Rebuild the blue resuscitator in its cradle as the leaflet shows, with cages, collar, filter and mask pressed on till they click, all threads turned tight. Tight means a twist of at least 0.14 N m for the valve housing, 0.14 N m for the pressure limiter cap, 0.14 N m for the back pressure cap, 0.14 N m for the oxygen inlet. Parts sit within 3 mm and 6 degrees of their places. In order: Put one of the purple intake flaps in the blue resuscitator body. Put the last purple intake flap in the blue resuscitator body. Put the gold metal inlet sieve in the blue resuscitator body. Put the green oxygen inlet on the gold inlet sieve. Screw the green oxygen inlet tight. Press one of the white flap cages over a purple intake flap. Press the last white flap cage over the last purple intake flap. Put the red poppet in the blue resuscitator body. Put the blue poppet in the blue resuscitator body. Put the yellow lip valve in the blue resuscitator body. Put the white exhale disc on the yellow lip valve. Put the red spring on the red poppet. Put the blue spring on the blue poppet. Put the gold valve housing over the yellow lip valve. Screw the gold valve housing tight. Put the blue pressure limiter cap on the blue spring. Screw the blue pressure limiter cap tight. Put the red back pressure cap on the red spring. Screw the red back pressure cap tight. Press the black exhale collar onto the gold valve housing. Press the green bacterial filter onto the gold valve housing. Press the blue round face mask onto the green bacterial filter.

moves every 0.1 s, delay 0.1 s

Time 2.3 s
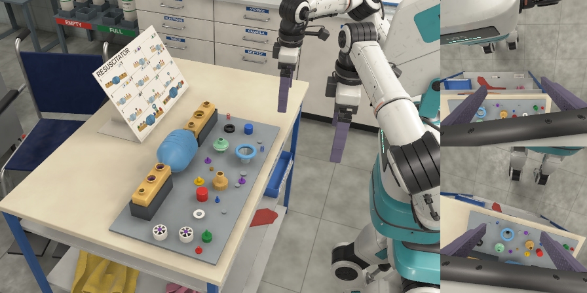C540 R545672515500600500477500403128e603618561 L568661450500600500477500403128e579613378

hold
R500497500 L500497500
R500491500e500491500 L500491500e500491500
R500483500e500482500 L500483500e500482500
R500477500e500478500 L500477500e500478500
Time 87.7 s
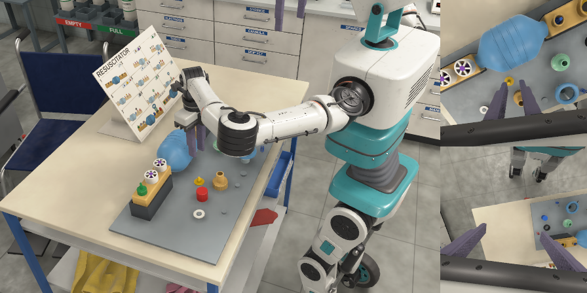C540 R557652603500600500437500423128e630599619 L479719504500600501562500578028e508644436

L502538488
L501528495
L500514499
L500504500
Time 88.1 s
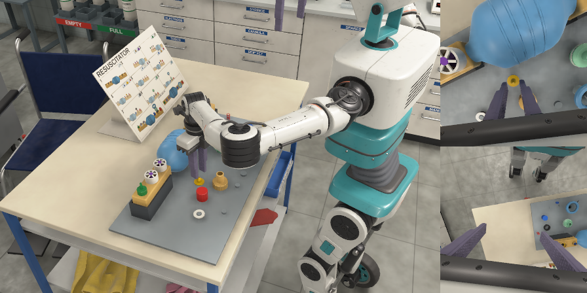C540 R557652603500600500436500423128e630599619 L480734499500600500563500578028e510649432

hold
hold
L500507500
L500514500
L500515500
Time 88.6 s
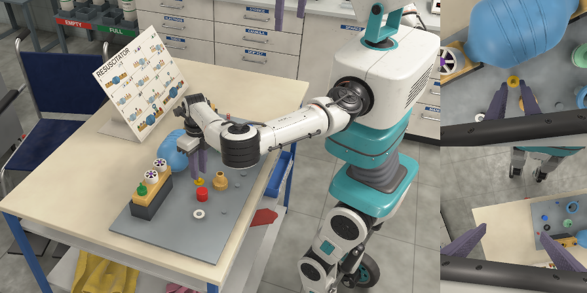C540 R557652603500600500437500423128e630599618 L480736499500600500563500578028e509650433

L500511500
L500505500
hold
hold
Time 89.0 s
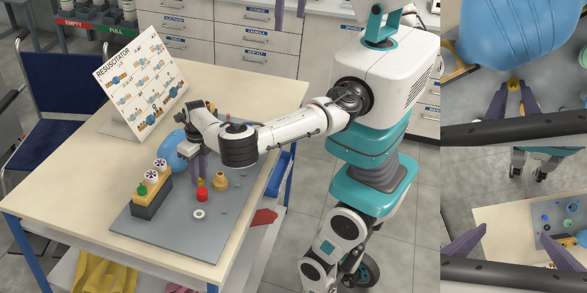C540 R557652603500600500437500423128e630599618 L480740499500600500563500578028e509651434

L500500500500500500483
hold
hold
hold
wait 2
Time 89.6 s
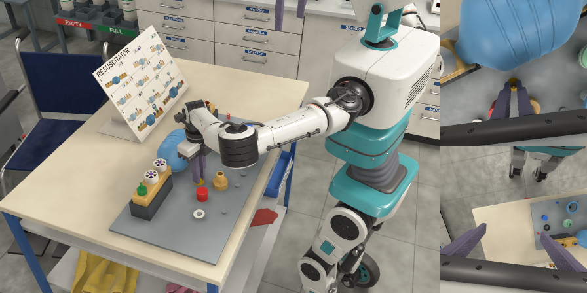C540 R557652603500600500437500423128e630599618 L480740499500600500563500578014e509651434

L500500500500500500497
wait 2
L500487500
L500474501
L500463505
L500457512e498486505
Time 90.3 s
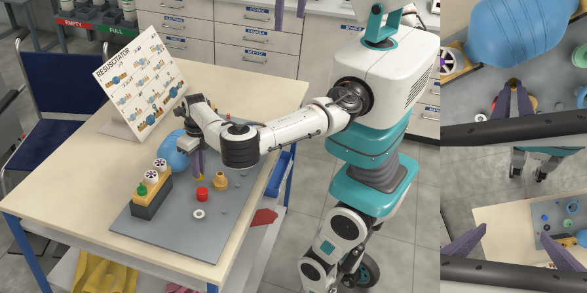C540 R557652603500600500437500423128e630599618 L480733500500600500562500578014e509650432

L499456526
L497459539
L497468549
L497476555
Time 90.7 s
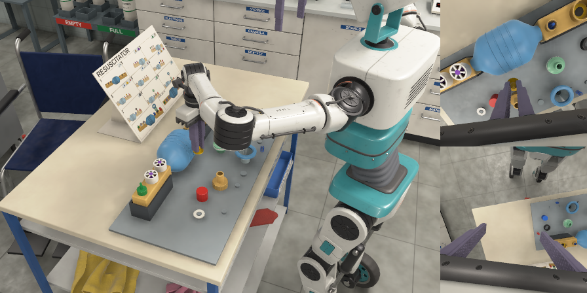C540 R557652603500600500437500423128e630599618 L479714513500600500563500578014e506643440

L497485558
L497490559
L497496560
L497501560e497494558
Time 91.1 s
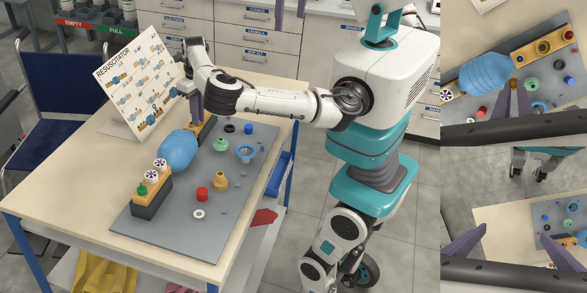C540 R557652603500600500437500423128e630599618 L479708538500600499563500578014e500636464

L497506555
L497510548
L498513534
L498514520
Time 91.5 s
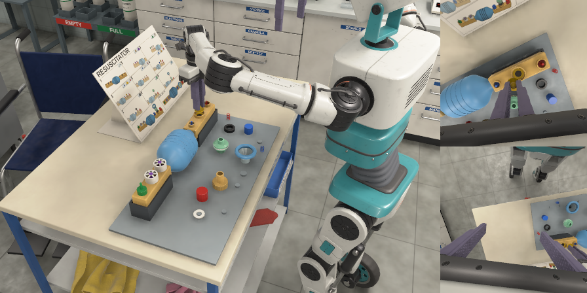C540 R557652603500600500437500423128e630599618 L479711561501600499563500578014e500636488

L498509509
hold
hold
hold
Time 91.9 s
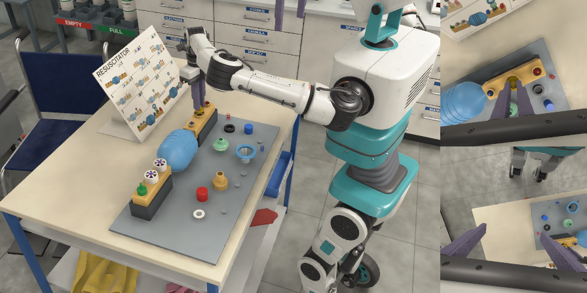C540 R557652603500600500437500423128e630599618 L478714565500600500563500578014e501638494

hold
L500505499
L500510499
L500510499
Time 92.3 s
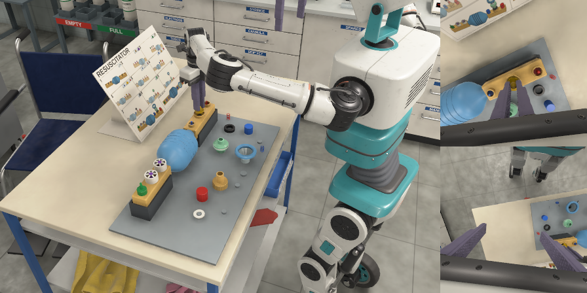C540 R557652603500600500437500423128e630599618 L478715565500600500563500578014e500638494

L499508500
L500507500
L500506500
L500504500
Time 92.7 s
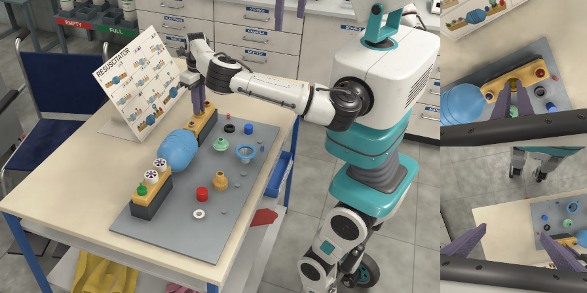C540 R557652603500600500437500423128e630599618 L478719565500600500563500578014e500640494

hold
hold
L500500500500500500509
hold
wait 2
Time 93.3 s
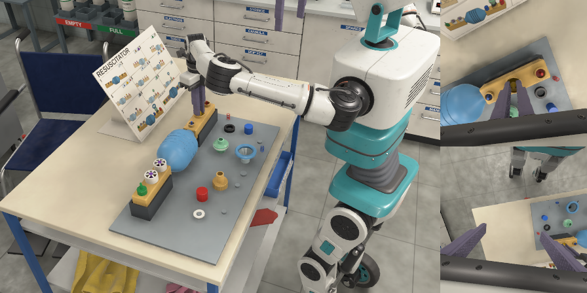C540 R557652603500600500437500423128e630599618 L478720565500600500563500578015e500641494

hold
hold
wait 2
L500488500
L500475498
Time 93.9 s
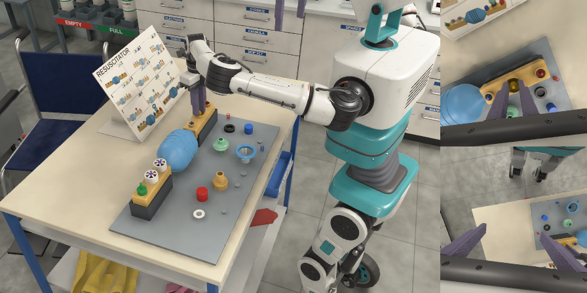C540 R557652603500600500437500423128e630599618 L478719565500600500563500578023e500641494

L501468485
L502471470500500500525
L502482453
L503495442
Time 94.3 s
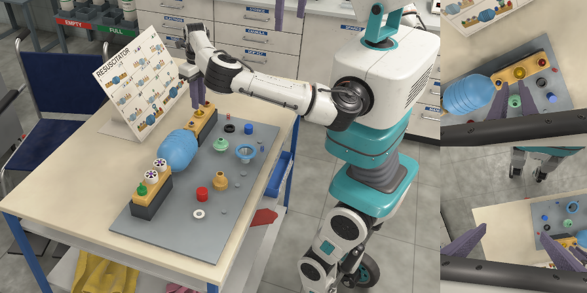C540 R557652603500600500437500423128e630599618 L478707556499600500563500578023e500635486

L504504437
L504509437e507507441
L504512438e512509442
L503515438
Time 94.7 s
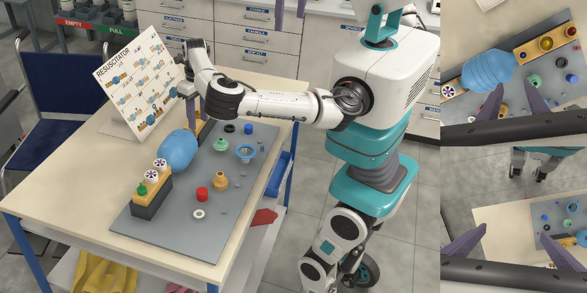C540 R557652603500600500437500423128e630599619 L479709528499600501563500578048e500636459

L503517438
L503518439
L504520440
L504521440
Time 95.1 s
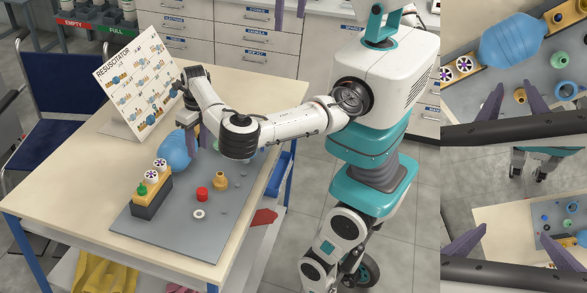C540 R557652603500600500437500423128e630599619 L480716501500600501563500578048e509644435

L503522441
L503524442
L503525447
L503523455
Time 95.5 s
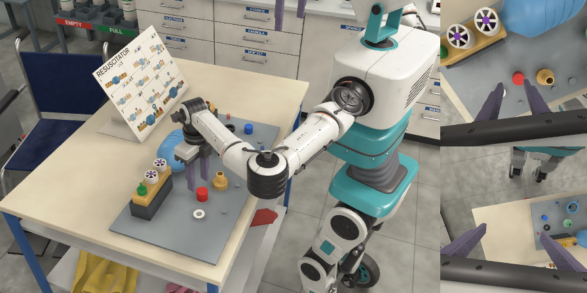C540 R557652603500600500437500423128e630599619 L481726476500600501563500578048e523656416

L502521467e522515487
L501517480e513510493
L500510491
hold
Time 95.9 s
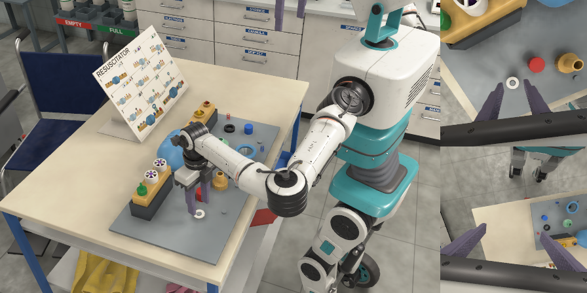C540 R557652603500600500437500423128e630599619 L482734463500600500563500578048e534662409

hold
hold
L500507500
L500514500
L499514500
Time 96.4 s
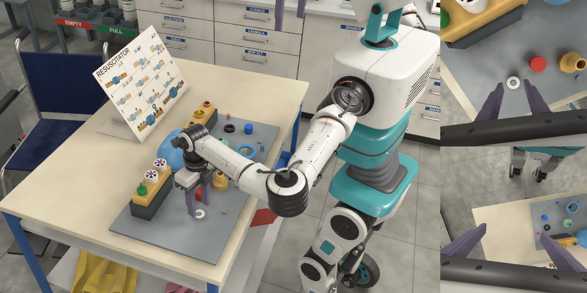C540 R557652603500600500437500423128e630599619 L482736463500600500563500578048e534662409

L499510500
L500506500
hold
hold
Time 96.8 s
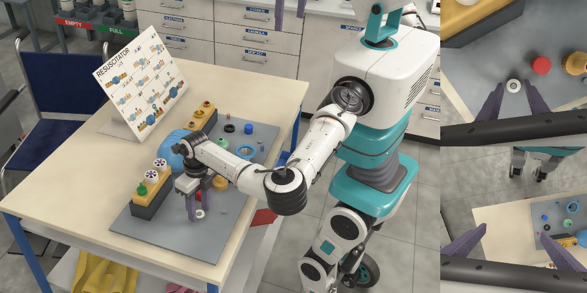C540 R557652603500600500437500423128e630599619 L481741463500600500562500578048e533661410

L500499500500500500483
hold
hold
hold
hold
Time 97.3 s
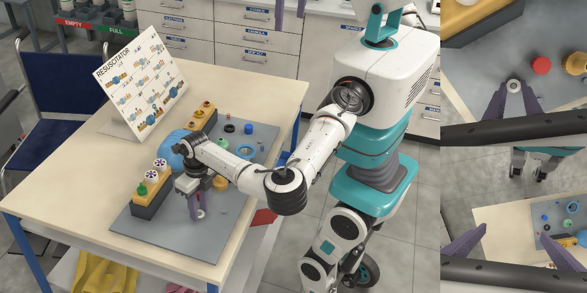C540 R557652603500600500437500423128e630599619 L482741463500600500562500578032e533661410

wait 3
L500488500
L500474502
L500465512
L499462524
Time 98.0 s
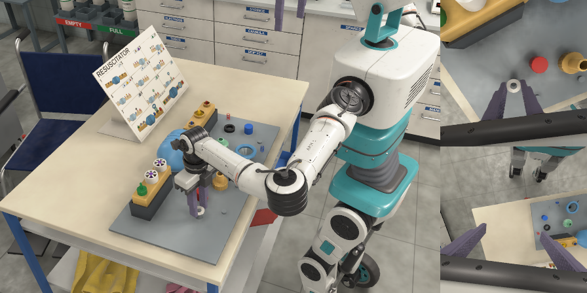C540 R557652603500600500437500423128e630599619 L481735463500600500562500578032e534661409

L497464539
L497469551
L497475558
L497479560
